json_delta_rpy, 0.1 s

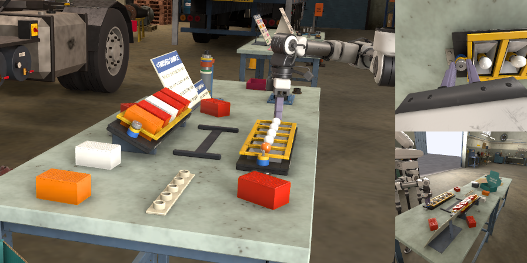R 559 -105 57, 1 1 -100, -17 99 0, 25. Base. Camera 464 1582 427, 20 -95 -25, -98 -21 4

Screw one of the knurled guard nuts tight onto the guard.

{"arm": {"rotation": {"roll": 0.0, "pitch": 0.0, "yaw": -5.4}, "grip": 0.15}}
